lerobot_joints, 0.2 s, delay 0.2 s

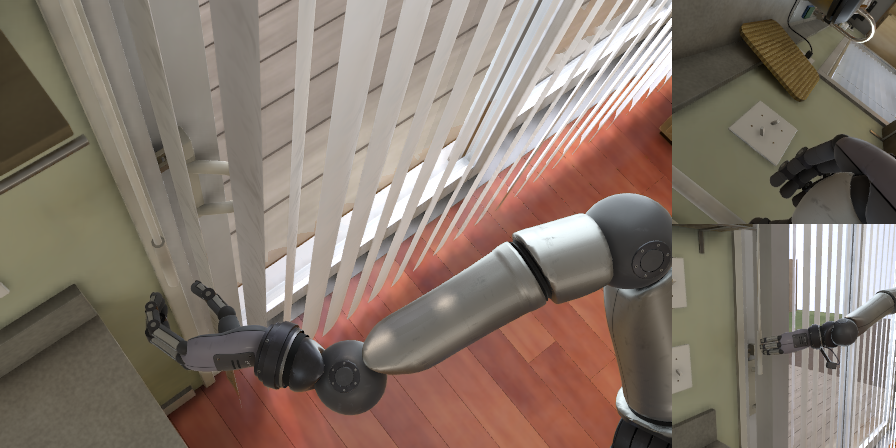R joints 137 15 65 105 41 47 -155, 557 117 1209, 94 -22 -26, 24 97 3, 29, tips 13 19 105, 18 60 106, 4 60 105, -10 61 102. Torso joints 768. Camera 321 213 1985, 22 -33 -92, -72 -69 8
{"j1.pos": 137.2, "j2.pos": 14.5, "j3.pos": 64.6, "j4.pos": 105.2, "j5.pos": 41.4, "j6.pos": 47.4, "j7.pos": -154.9, "grip.pos": 36, "thumb_x.pos": 12.8, "thumb_y.pos": 18.6, "thumb_z.pos": 104.8, "index_x.pos": 17.5, "index_y.pos": 59.8, "index_z.pos": 105.7, "middle_x.pos": 3.5, "middle_y.pos": 60.0, "middle_z.pos": 105.1, "ring_x.pos": -10.3, "ring_y.pos": 60.6, "ring_z.pos": 102.2, "t1.pos": 767.8}

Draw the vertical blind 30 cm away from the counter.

{"j1.pos": 133.1, "j2.pos": 15.3, "j3.pos": 64.0, "j4.pos": 102.5, "j5.pos": 34.8, "j6.pos": 46.8, "j7.pos": -150.3, "grip.pos": 36, "thumb_x.pos": 12.9, "thumb_y.pos": 18.6, "thumb_z.pos": 104.8, "index_x.pos": 17.5, "index_y.pos": 60.0, "index_z.pos": 105.8, "middle_x.pos": 3.6, "middle_y.pos": 59.5, "middle_z.pos": 105.1, "ring_x.pos": -10.3, "ring_y.pos": 60.1, "ring_z.pos": 102.2, "t1.pos": 767.7}
